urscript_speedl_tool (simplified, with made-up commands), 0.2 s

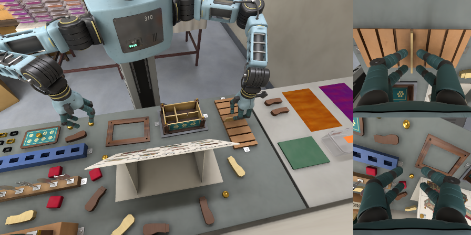R -353 509 347, 0 100 0, 88 0 48, 33, tips 19 -25 131, 19 25 131, -19 25 131, -19 -25 131. L 278 622 450, 0 100 0, 19 0 -98, 15, tips 18 16 131, 19 -16 131, -19 -16 131, -19 16 130. Base. Camera 691, 0 82 57, 100 1 0

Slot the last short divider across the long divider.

right: speedl(in_tool([0.000, 0.000, 0.000, 0.00, 0.00, 0.00]), a=5)
right: rq_move(179)
right: set_thumb([0.000, 0.000, 0.000])
right: set_index([0.000, 0.000, 0.000])
right: set_middle([0.000, 0.000, 0.000])
right: set_ring([0.000, 0.000, 0.000])
left: speedl(in_tool([0.000, -0.002, 0.063, 0.00, 0.00, 0.00]), a=5)
left: rq_move(220)
left: set_thumb([0.000, 0.000, 0.000])
left: set_index([0.000, 0.000, 0.000])
left: set_middle([0.000, 0.000, 0.000])
left: set_ring([0.000, 0.000, 0.000])
set_base([0.000, 0.000, 0.00])
